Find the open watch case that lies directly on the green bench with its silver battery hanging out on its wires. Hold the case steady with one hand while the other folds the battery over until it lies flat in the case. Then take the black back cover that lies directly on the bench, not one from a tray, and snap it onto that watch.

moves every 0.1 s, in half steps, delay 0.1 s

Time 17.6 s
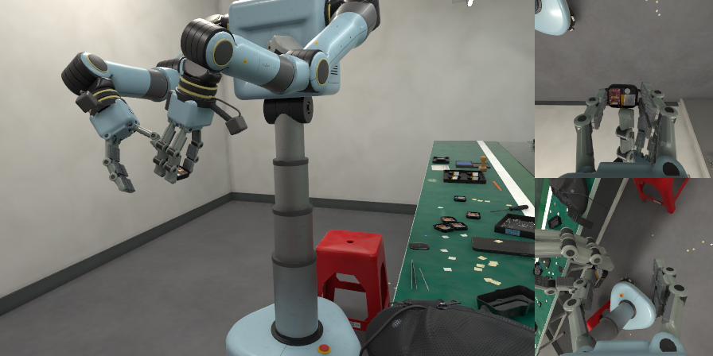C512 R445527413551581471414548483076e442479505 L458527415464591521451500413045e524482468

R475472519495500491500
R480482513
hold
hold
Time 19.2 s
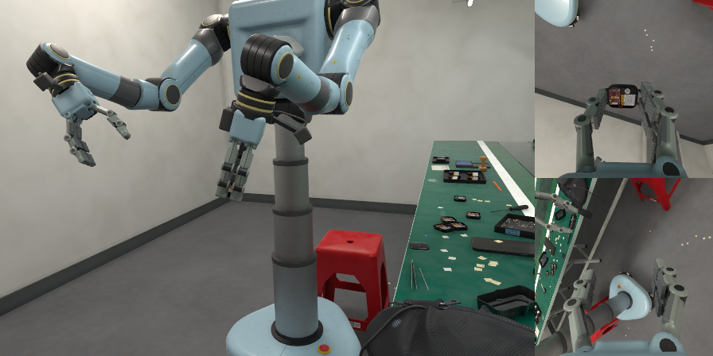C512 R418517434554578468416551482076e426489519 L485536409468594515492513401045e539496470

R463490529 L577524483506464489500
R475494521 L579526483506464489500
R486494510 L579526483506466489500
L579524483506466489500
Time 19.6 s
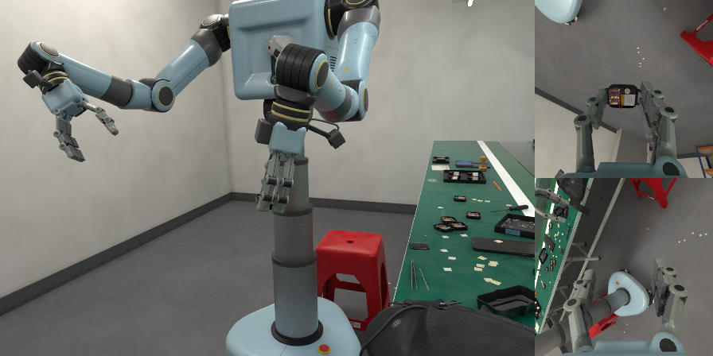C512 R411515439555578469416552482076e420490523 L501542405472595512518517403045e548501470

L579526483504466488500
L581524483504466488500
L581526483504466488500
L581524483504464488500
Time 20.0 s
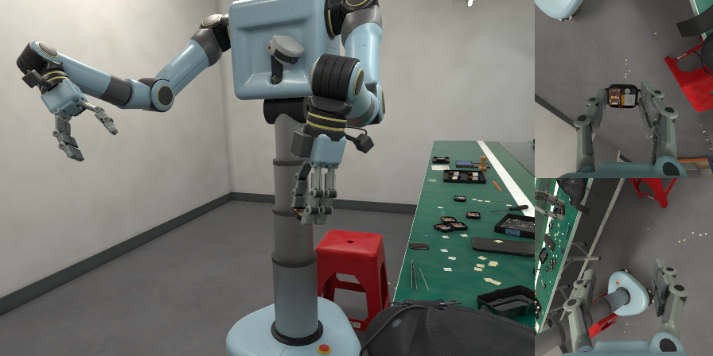C512 R411515439555578469416552482076e420489523 L517547402477597509542518411045e558504470

L581526483502464486500
L581526481502466488500
R500500502 L581526481502466488500
L583528484502466488500
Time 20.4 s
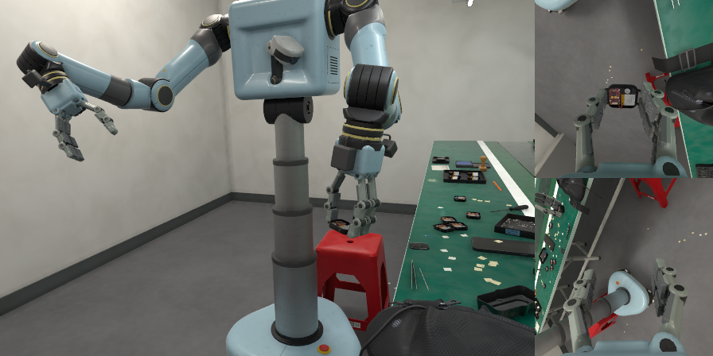C512 R411515439555578469416552482076e420489523 L534552398483598506564515425045e568505470

L579532483500464488500
L575538485498464488500
L569546486498466488500
L566556487498466488500
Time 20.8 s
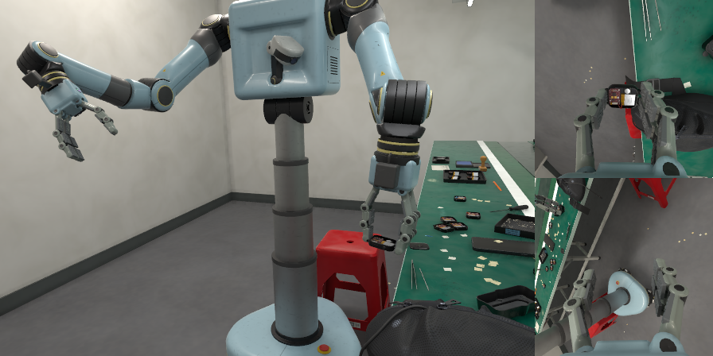C512 R411515439555578469416552482076e420489523 L549560395490599503582510443045e576504470

L563560487498466488500
L560564489498466488500
L546572490497474492500
L529580496497482493500
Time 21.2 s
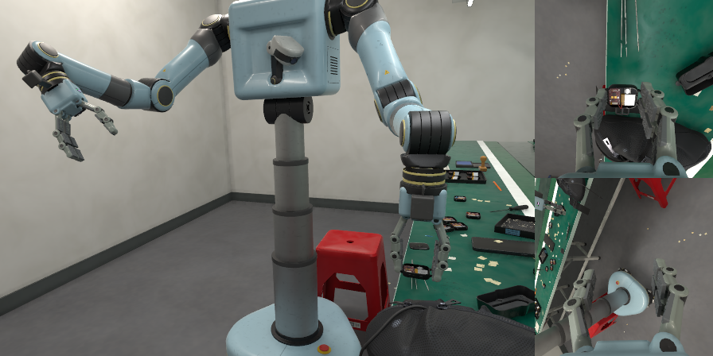C512 R411515439555578469416552482076e420489523 L562573392498600501593502464045e579504469

L512562498
L502536500
L498516500
L498510502500500500515
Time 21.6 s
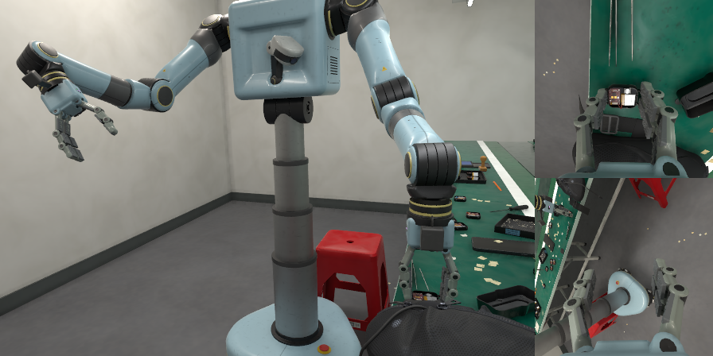C512 R411515439555578469416552482076e420489523 L565584392500600500595500469045e576502467

hold
hold
hold
hold
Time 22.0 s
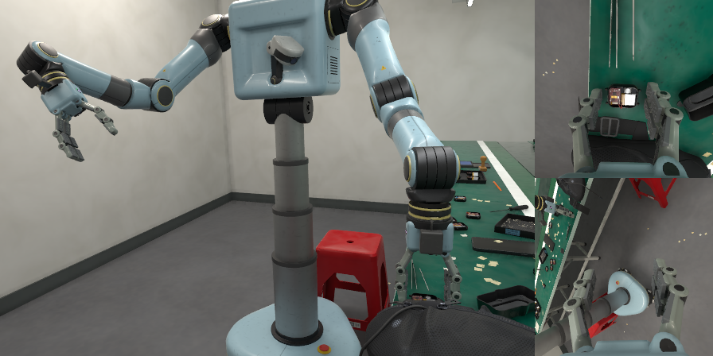C512 R411515439555578469416552482076e420489523 L564585392500600500595500469060e575501466

hold
L500476500500500500490
L502454502498502500500
L510444518496510497500
R502498502 L517452539495520493500
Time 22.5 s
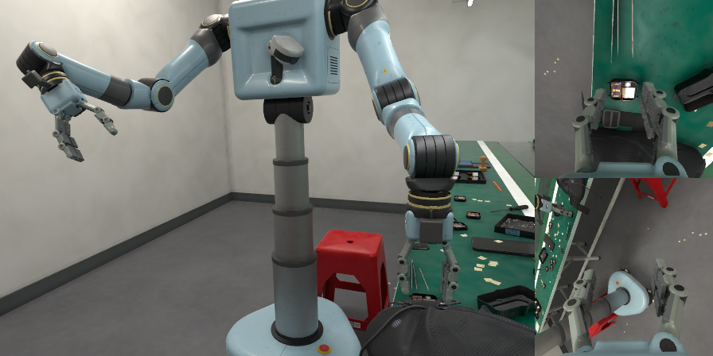C512 R411515439555578469416552482076e420489523 L564579392500600499595500468050e577503468

L521462553492528489500
L523472562490532486500
L525476564490534486500
L523478564492534487500
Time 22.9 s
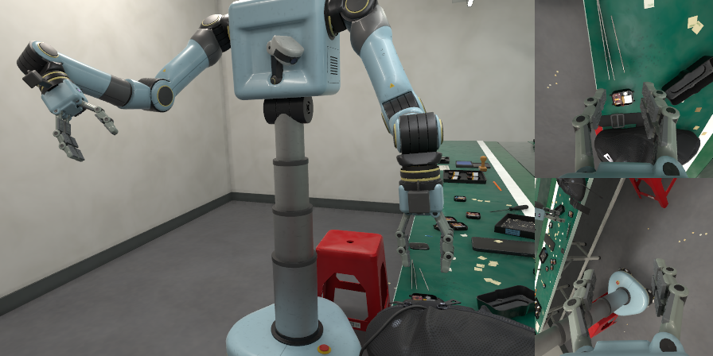C512 R411515439555578469416552482076e420489523 L568572403507599492586490451050e587511481

L521478562494534487500
L522480558494536487500
L522484556496536487500
L522492556498536488500
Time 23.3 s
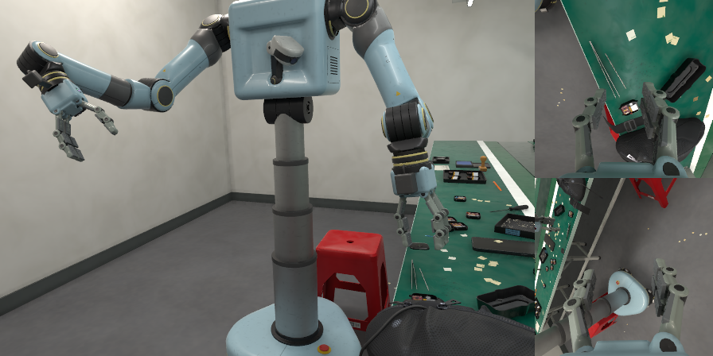C512 R411515439555578469416552482076e420489523 L573567415513598484571479433050e597516495

L520498555497536490500
L521504553497538490500
L519506553499538492500
L519506553501538492500
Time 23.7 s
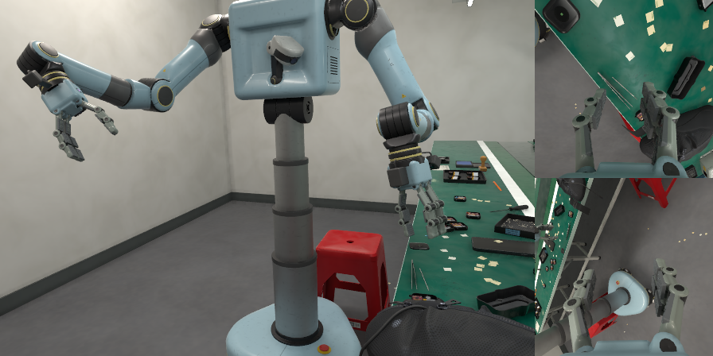C512 R411515439555578469416552482076e420489523 L577567426516596478549473417050e606516506

L517504551501536492500
L517504551501536492500
L517504551501536494500
L517504551503538494500
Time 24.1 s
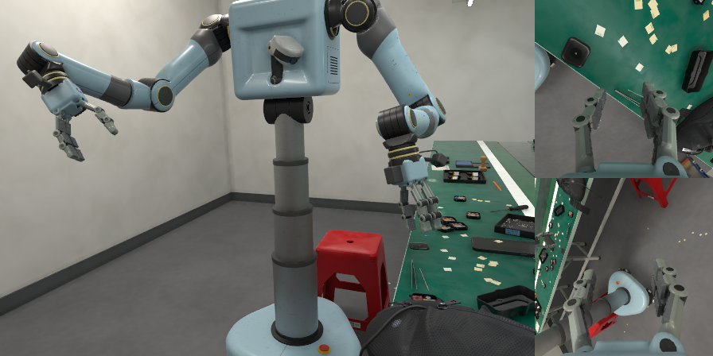C512 R411515439555578469416552482076e420489523 L580568436515595474525471408050e615513516

L517504549503538496500
L515506549505538497500
L517506549505536497500
L515504549504536499500
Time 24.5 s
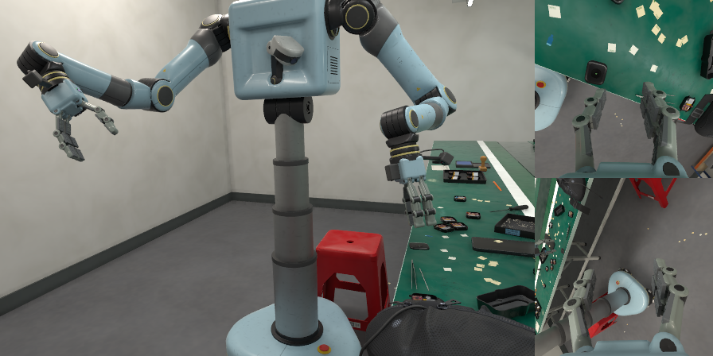C512 R411515439555578469416552482076e420489523 L583569446511595472499472404050e626507523

L514502542504532499500
L511504538504528499500
L508504527502522498500
L507502521502516498500
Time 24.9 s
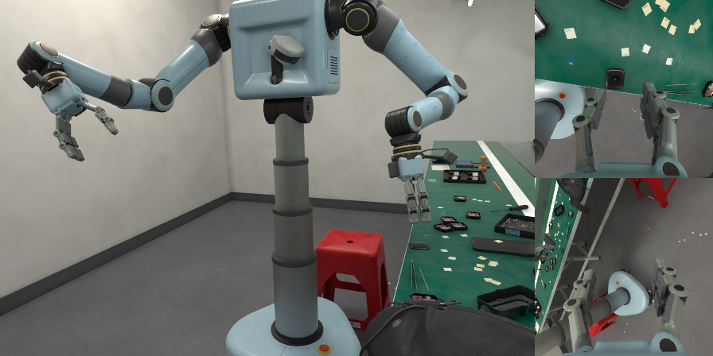C512 R411515439555578469416552482076e420489523 L586570455506596473477474406050e635498527

L505500511502508500500
hold
hold
hold
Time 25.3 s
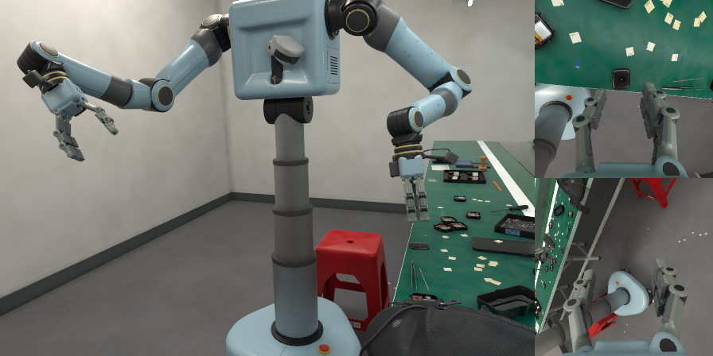C512 R411515439555578469416552482076e420489523 L586570456504596473472475407050e638495527

L500506498506500501500
L501514496512498502500
L501524492520498503500
L501530490526498504500
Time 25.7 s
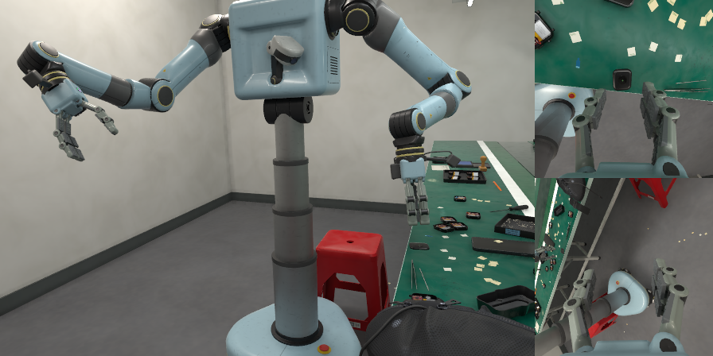C512 R411515439555578469416552482076e420489523 L586572456504598478473480406050e637496526

L501532490529498506500
L499532492527498506500
L499536496520498503500
L498538498510498501500
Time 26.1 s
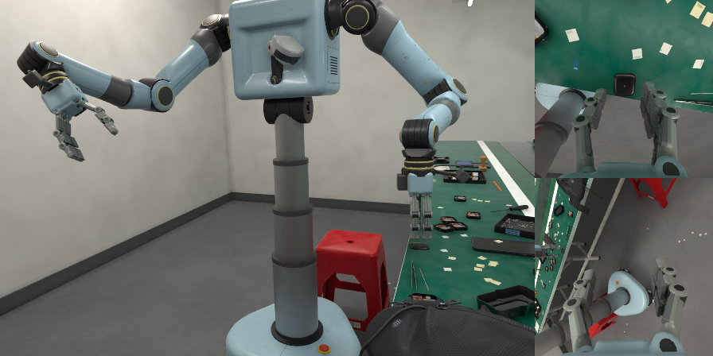C512 R411515439555578469416552482076e420489523 L586579454500600497475498403050e631502520

L500532500504500501500
L502520500
L502510500
L502506500
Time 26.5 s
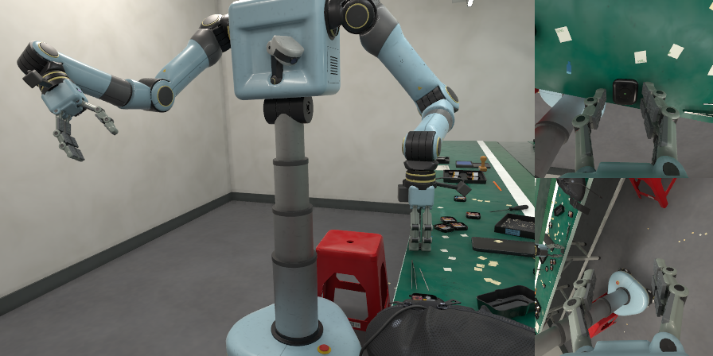C512 R411515439555578469416552482076e420489523 L586585454500600501475501403050e625506520

hold
hold
hold
L500500500500500500477
hold
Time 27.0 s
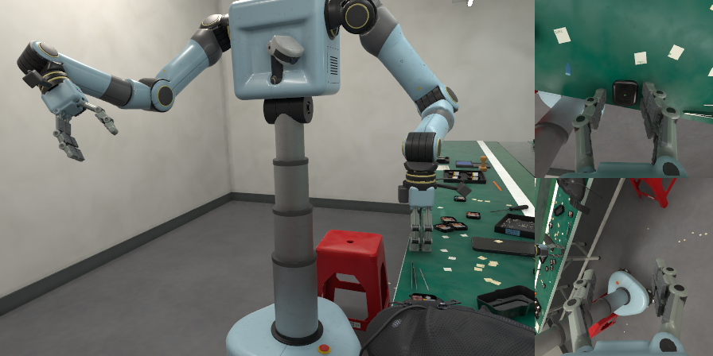C512 R411515439555578469416552482076e420489523 L586585454500600500475500403050e625507520

hold
hold
hold
hold
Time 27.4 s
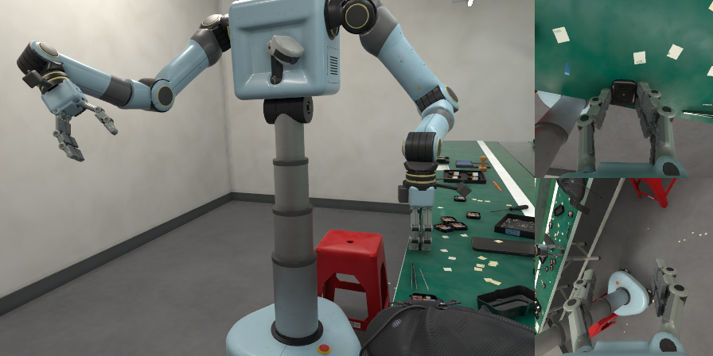C512 R411515439555578469416552482076e420489523 L586585453500600500475500403036e625506520

L500502502
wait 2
L500488502
L500474502
L500458500
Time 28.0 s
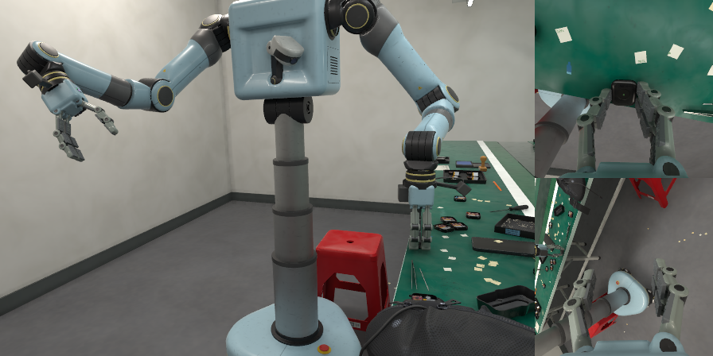C512 R411515439555578469416552482076e420489523 L586584454500600500475500403036e626506520

L500452500
L500458500
L500470500
L500484500
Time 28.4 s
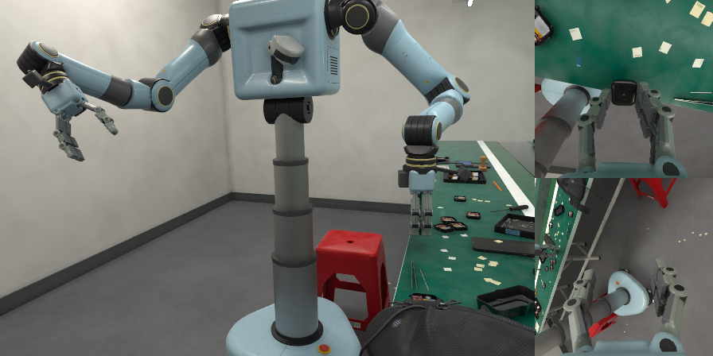C512 R411515439555578469416552482076e420489523 L586575454500600500475500403036e631501517

hold
hold
hold
L491496480498498498500
L482490459494496497500
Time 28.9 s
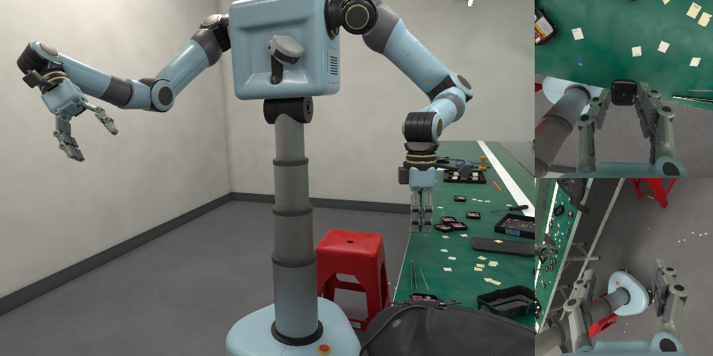C512 R411515439555578469416552482076e420489523 L586574454500600500475500403036e633499516

L469484433492494497500
L461482420490494497500
L456480411492494497500
L456480411494494497500
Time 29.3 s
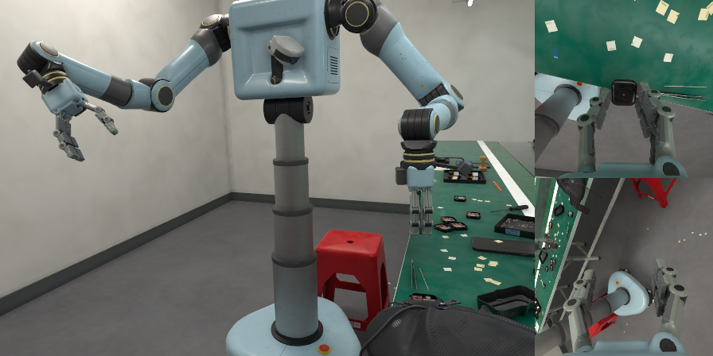C512 R411515439555578469416552482076e420489523 L581571442502600496478497402036e623507511

L457488409
L456500411
L456508411500502500500
L456508411502506500500
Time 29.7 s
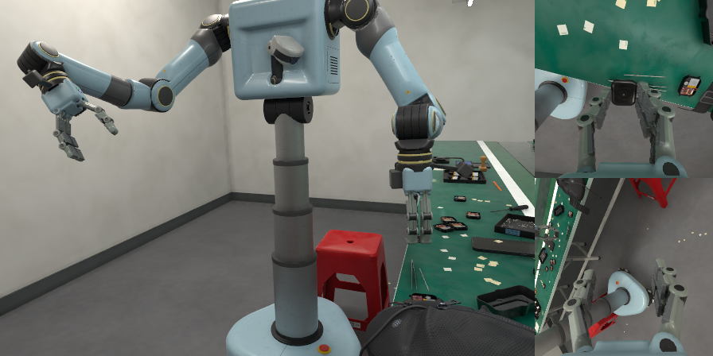C512 R411515439554578469416551482076e420490523 L573569423503600495481495402036e605514498

L456508411504508503500
L456510413504510503500
L461508422504512503500
L467506433502512502500
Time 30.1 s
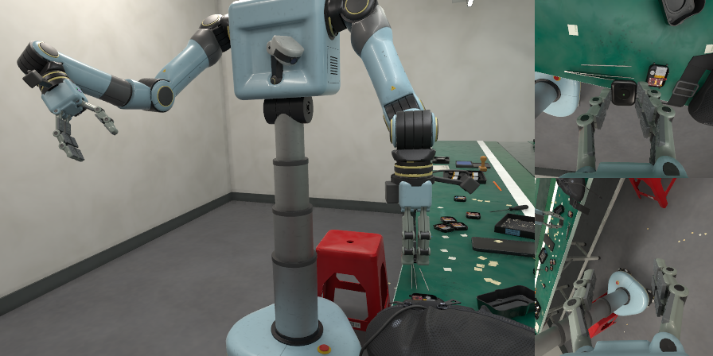C512 R411515439554578469416551482076e420490523 L564571405501600498476498403036e587512482

L477504448502508502500
L485504465502506500500
L493502481
hold
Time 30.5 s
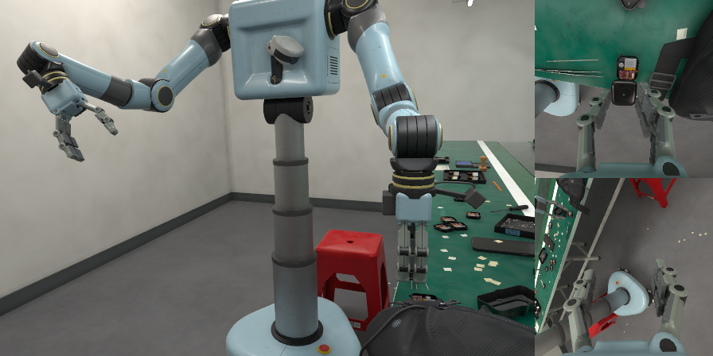C512 R411515439555578469416552482076e420490523 L558573394500600501470501405036e577505471

hold
L502500502
hold
hold
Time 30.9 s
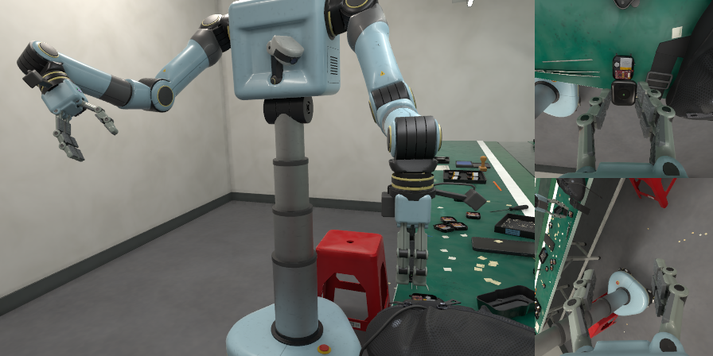C512 R411515439555578469416552482076e420489523 L558573393500600500469500405036e576504470

L506506499
L514512498
L521520497
L523526495
L521530497498502500500
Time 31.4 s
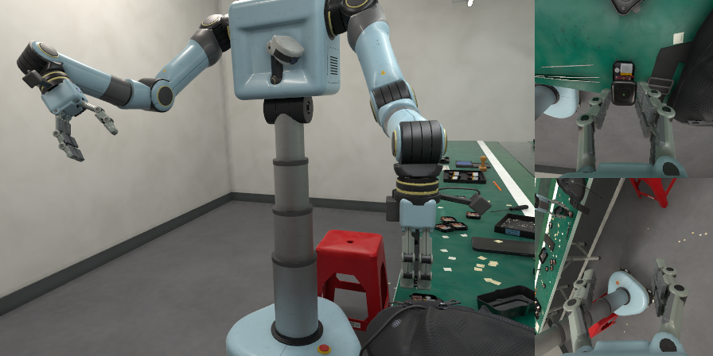C512 R411515439555578469416552482076e420489523 L560575393500600501469501405036e576504469

L517530496
L510522499
L504514499500500500500
L500508500
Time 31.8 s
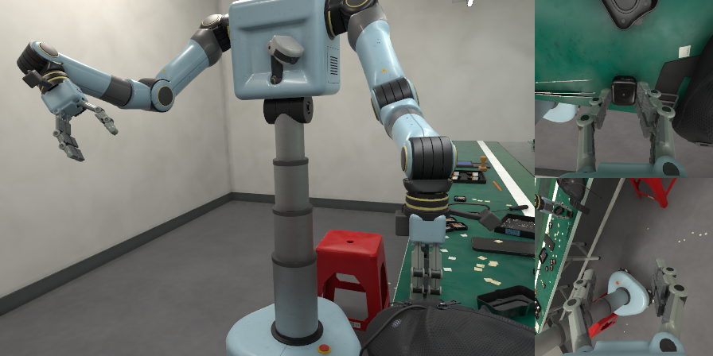C512 R411515439555578469416552482076e420489523 L564581392500600500468500405036e576502468

hold
L500502502
L500504502500500500511
hold
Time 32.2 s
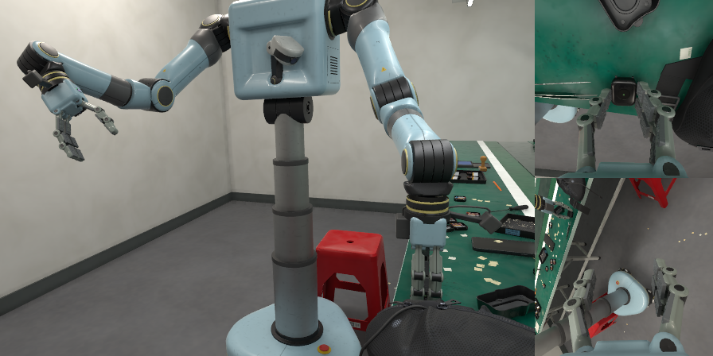C512 R411515439555578469416552482076e420489523 L564582392501600500468500405036e576502467

hold
hold
L500496500
L500490502
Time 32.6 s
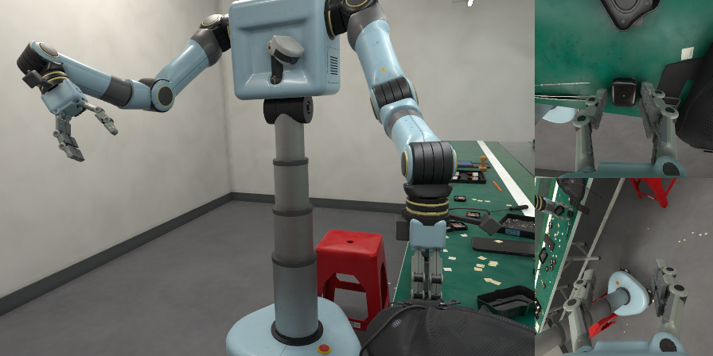C512 R411515439555578469416552482076e420489523 L564583392501600500468500405047e576502467

L500482500
L502482500
L502484500500502502500
L502490500
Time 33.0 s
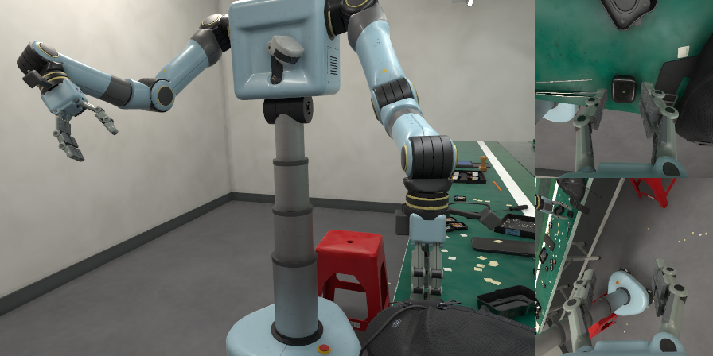C512 R411515439555578469416552482076e420489523 L564580392501600500468500405047e577503468

hold
hold
hold
L500498502500500500460
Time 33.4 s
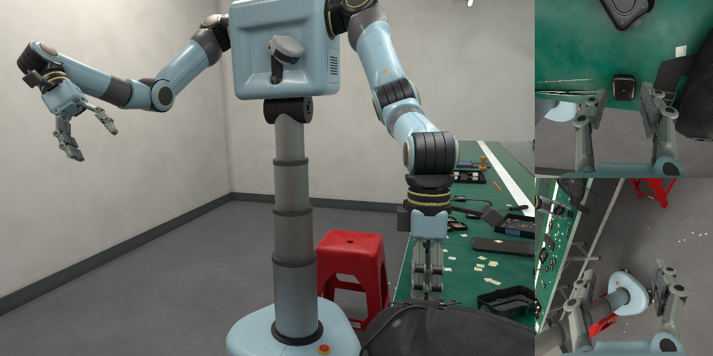C512 R411515439555578469416552482076e420489523 L564579392500600500468500405047e577503468

L500500502500500500460
L502500502500500500460
L500500500500500500465
hold
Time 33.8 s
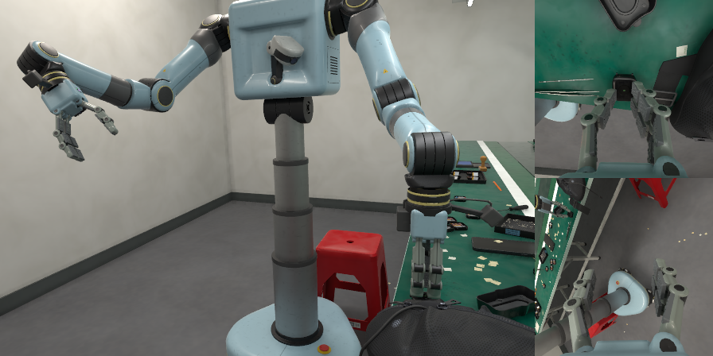C512 R411515439555578469416552482076e420489523 L564579392500600500468500405015e577503468

L500498500
hold
hold
L500504502
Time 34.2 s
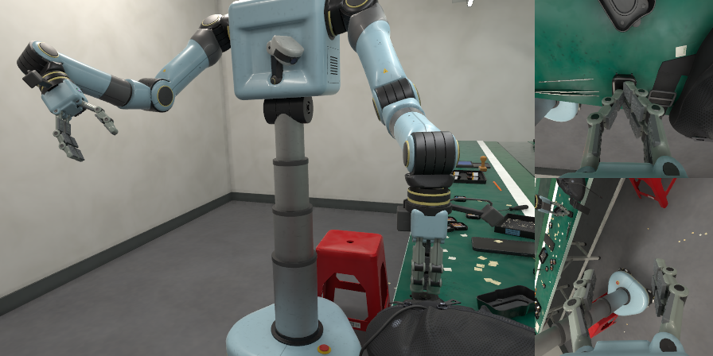C512 R411515439555578469416552482076e420489523 L564579392500600500468500405000e577503468

L502510500
L502514500
L502512500
L501514504
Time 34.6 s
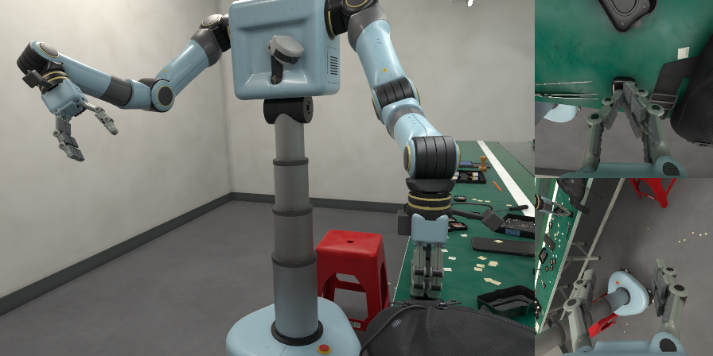C512 R411515439555578469416552482076e420489523 L564581392500600500468500405000e577502468

L501520506
L501528508
L503536510
R501500496500500500500 L504546513
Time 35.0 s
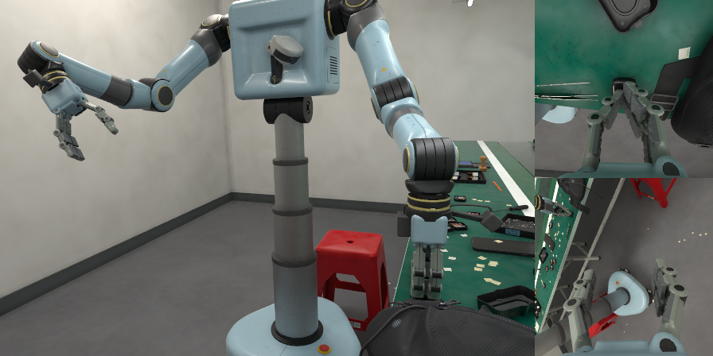C512 R411515440555578469416552482076e420489523 L564581392500600499468499405000e577502467

L504554515
L506562517
L505570519
L501508492502500500500
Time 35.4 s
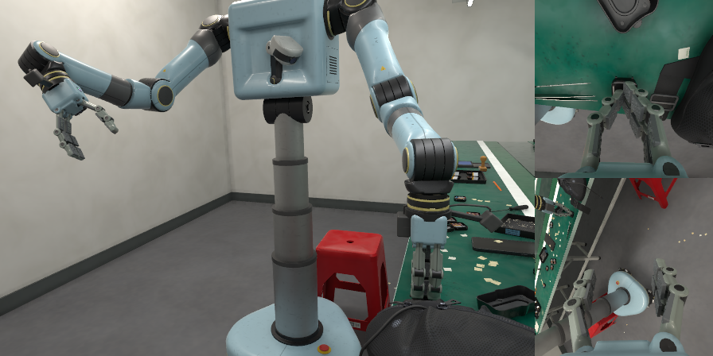C512 R411514440555577468416552481076e420489523 L564582392500600497468497405000e576502467

hold
L501508492
hold
hold
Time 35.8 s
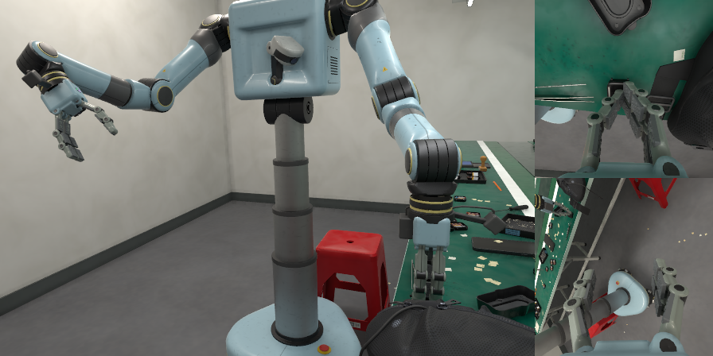C512 R411515439555578469416552482076e420490523 L564582390499600498468498405000e576502467

L501508504
L502506502
L502504502
R500500500 L502502502
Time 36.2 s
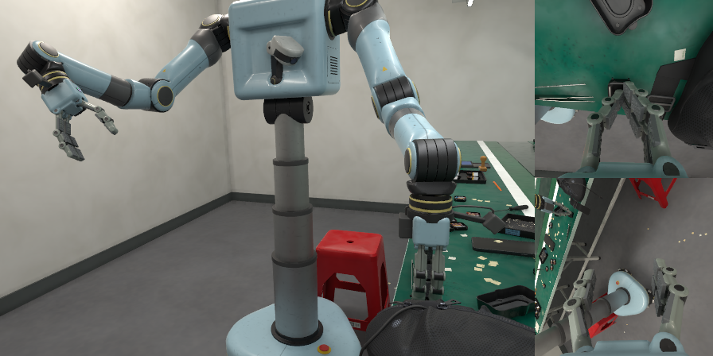C512 R411515439555578469416552482076e420490523 L564582390499600498468498405000e576502467

L502500502
L502488502
L501468504
L501444508492500499500
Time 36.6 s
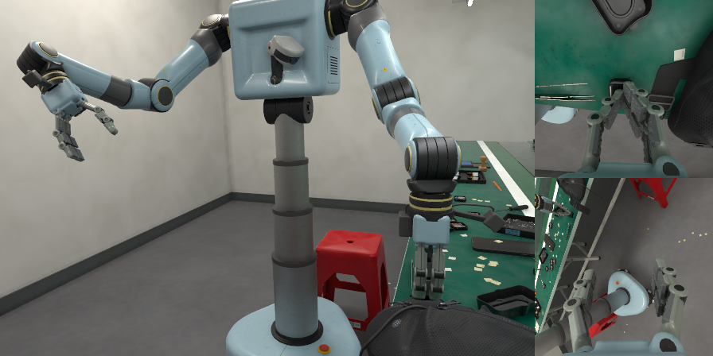C512 R411515439555578469416552482076e420489523 L564580391499600498468498405000e577502467

L500428516482500499540
L501422524471500502540
L502418529467500503540
L500424530467500503540
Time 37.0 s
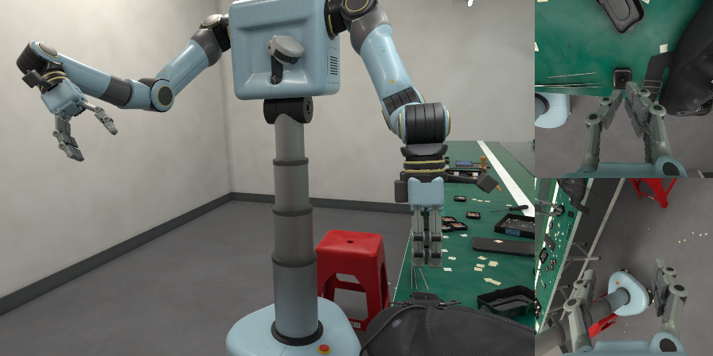C512 R411515439555578469416552482076e420489523 L565566394500599484468485407011e586509477

L498434526471500504540
L497450520477500503540
L498462514482502501535
L501476508
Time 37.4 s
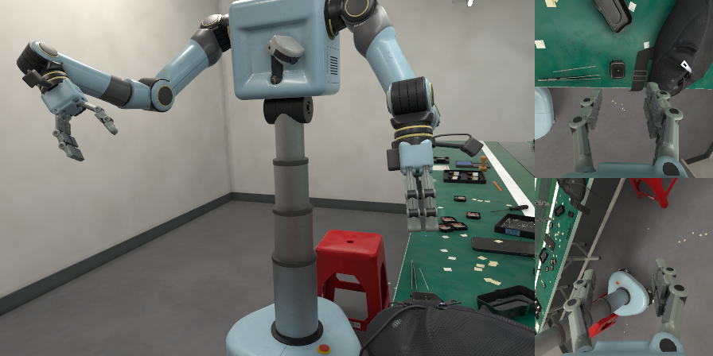C512 R411515439555578469416552482076e420489523 L564553399498594465468467411067e598512489

L501490504496500501500
L500498502
hold
hold
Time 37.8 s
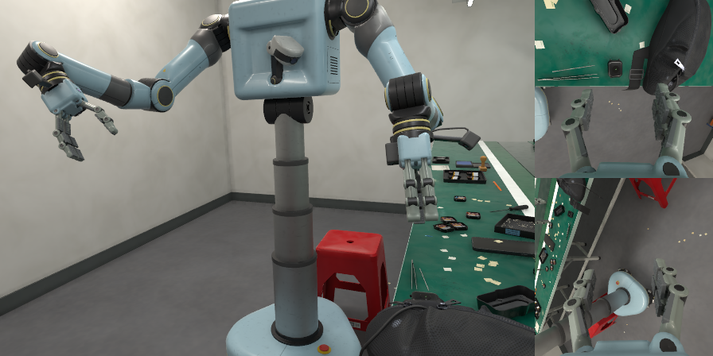C512 R411515439555578469416552482076e420489523 L564551400497592462468463413080e601512491

hold
hold
hold
hold
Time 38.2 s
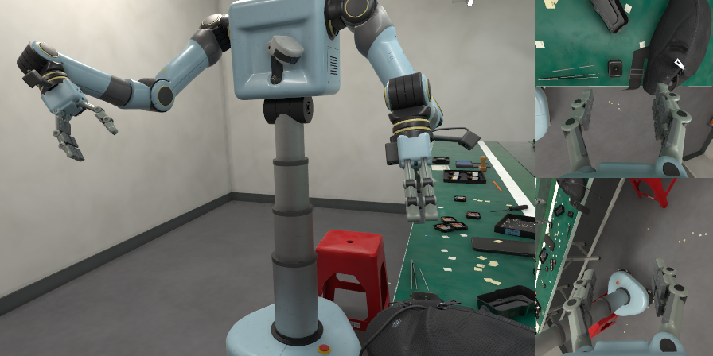C512 R411515439555578469416552482076e420489523 L564551400497593462468463413080e601512491

hold
hold
hold
hold
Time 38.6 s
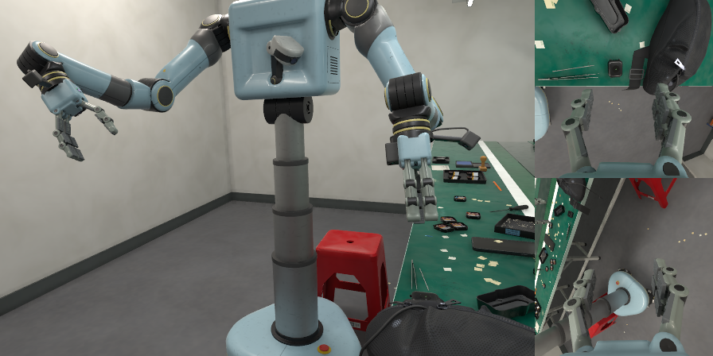C512 R411515439555578469416552482076e420489523 L564551400497593462468463413080e601512491

done
